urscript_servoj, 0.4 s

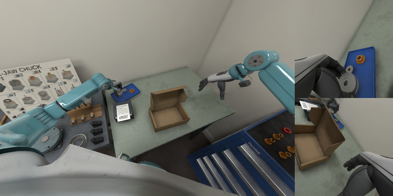R joints 68 40 -54 83 76 -81 -21, 542 -229 214, -12 -18 -98, 56 80 -21, 96, tips 15 -10 124, 21 104 125, 4 103 125. L joints 31 46 -35 96 29 -63 39, 529 333 79, 0 0 -100, -99 -11 0, 42, tips 15 -17 124, 21 -75 125, 4 -73 125. Torso joints 366. Base. Head 14 52. Camera 122 18 615, 60 15 -79, 24 -97 0
servoj([1.1835, 0.6909, -0.9348, 1.4419, 1.3187, -1.4223, -0.3713]) # right
rq_move(0) # right
set_thumb([0.015, -0.010, 0.124]) # right
set_index([0.021, 0.104, 0.125]) # right
set_middle([0.004, 0.103, 0.125]) # right
servoj([0.5334, 0.8095, -0.6077, 1.6790, 0.5090, -1.1030, 0.6888]) # left
rq_move(143) # left
set_thumb([0.015, -0.017, 0.124]) # left
set_index([0.021, -0.075, 0.125]) # left
set_middle([0.004, -0.073, 0.125]) # left
set_torso([0.366])
set_base([0.000, 0.000, 0.0000])
set_head([0.2453, 0.9082])

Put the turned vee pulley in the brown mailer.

servoj([1.1847, 0.6926, -0.9337, 1.4449, 1.3199, -1.4241, -0.3700]) # right
set_thumb([0.016, -0.010, 0.124]) # right
set_middle([0.004, 0.104, 0.125]) # right
servoj([0.5281, 0.8375, -0.6422, 1.8333, 0.5140, -1.1692, 0.7220]) # left
rq_move(183) # left
set_thumb([0.017, -0.039, 0.119]) # left
set_index([0.020, -0.057, 0.121]) # left
set_middle([0.004, -0.065, 0.123]) # left
set_torso([0.365])
set_base([0.000, 0.000, 0.0001])
set_head([0.2434, 0.9082])
